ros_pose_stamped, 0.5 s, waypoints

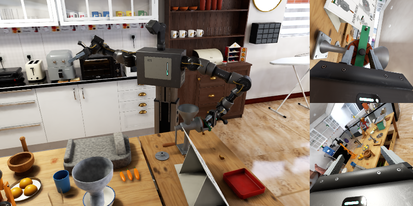R 407 -541 553, 95 -24 -21, -31 -86 -41, 110. L 373 415 179, 94 -35 0, 0 0 100, 44. Base. Camera 1742 550 926, -86 -31 -41, -33 94 -1
right_pose: {position: {x: 0.4072, y: -0.5410, z: 0.5534}, orientation: {x: -0.733, y: 0.262, z: -0.626, w: 0.058}}
right_gripper: {position: 0.1100}
left_pose: {position: {x: 0.3730, y: 0.4153, z: 0.1790}, orientation: {x: 0.581, y: 0.404, z: 0.402, w: 0.580}}
left_gripper: {position: 0.0437}
base: {forward: 0.0000, left: 0.0000, turn_left: 0.000}

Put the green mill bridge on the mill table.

right_pose: {position: {x: 0.4069, y: -0.5406, z: 0.5536}, orientation: {x: -0.732, y: 0.262, z: -0.626, w: 0.057}}
left_pose: {position: {x: 0.3741, y: 0.4141, z: 0.1789}, orientation: {x: 0.582, y: 0.404, z: 0.401, w: 0.580}}
left_gripper: {position: 0.0037}
